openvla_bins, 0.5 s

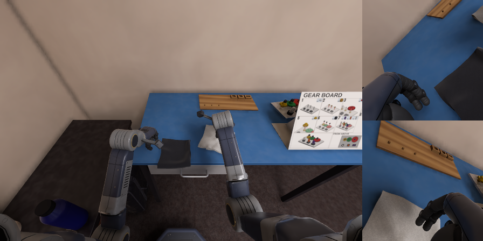R 202 66 736, 1 68 73, 53 -62 58, 31, tips 15 23 125, 23 70 126, 6 70 125, -10 40 66, -21 39 59. L -137 113 667, 1 65 76, -21 75 -63, 30, tips 15 -24 124, 23 -69 125, 6 -70 125, -10 -41 66, -21 -39 59. Base. Head 0 46. Camera 1478, 0 -70 -72

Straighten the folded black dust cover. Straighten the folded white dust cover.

129 130 131 128 178 181 82 128 128 128 128 128 128 128 128 128 128 128 128 128 128 128 128 128 128 128 128 128 81 128 128 128 128 128 128 128 128 128 128 128 128 128 128 128 128 128 128 128 128
